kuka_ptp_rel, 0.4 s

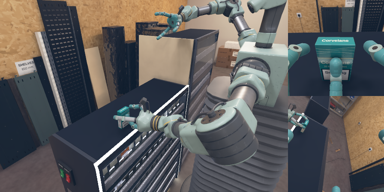R joints 146 36 -140 97 17 44 164, 525 -49 527, 23 93 -29, 97 -21 12, 142, tips 0 -82 147, 71 41 147, -71 41 147. L joints 10 92 -51 135 -25 -57 -107, 463 409 193, 98 -4 -20, 7 -88 48, 65, tips 0 58 147, 45 -31 150, 8 5 130. Torso joints 406. Camera 57 902 616, 48 -76 -45, -85 -53 0

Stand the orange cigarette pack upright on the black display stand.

L: GRIP(62.9)
L: SET_thumb({thumb_x 0.0, thumb_y -10.7, thumb_z -0.3})
L: SET_index({index_x -0.5, index_y 6.2, index_z -1.8})
